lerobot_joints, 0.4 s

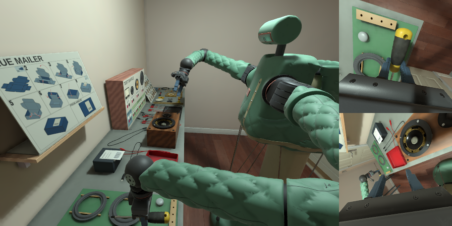R joints 110 55 -101 135 -88 45 -77, 587 -49 1157, 23 62 -75, -26 -70 -66, 56. L joints 101 83 -117 108 -92 75 -151, 622 606 899, -1 -2 -100, -8 100 -2, 26. Torso joints 692. Base. Camera 495 952 1443, 13 -91 -40, -99 -14 1
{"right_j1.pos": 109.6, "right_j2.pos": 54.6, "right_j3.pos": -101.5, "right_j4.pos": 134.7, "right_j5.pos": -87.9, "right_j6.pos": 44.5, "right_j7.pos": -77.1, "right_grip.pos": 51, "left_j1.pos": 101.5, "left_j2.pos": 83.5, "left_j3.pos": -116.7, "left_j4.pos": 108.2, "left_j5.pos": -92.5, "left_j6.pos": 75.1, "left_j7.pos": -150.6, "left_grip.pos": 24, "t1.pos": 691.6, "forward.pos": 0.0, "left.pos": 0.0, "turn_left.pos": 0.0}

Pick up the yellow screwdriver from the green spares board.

{"right_j1.pos": 109.9, "right_j2.pos": 54.5, "right_j3.pos": -101.2, "right_j4.pos": 134.6, "right_j5.pos": -87.2, "right_j6.pos": 44.8, "right_j7.pos": -77.2, "right_grip.pos": 51, "left_j1.pos": 106.3, "left_j2.pos": 78.6, "left_j3.pos": -118.2, "left_j4.pos": 112.6, "left_j5.pos": -83.9, "left_j6.pos": 79.4, "left_j7.pos": -134.7, "left_grip.pos": 0, "t1.pos": 686.5, "forward.pos": 0.0, "left.pos": 0.0, "turn_left.pos": 0.0}
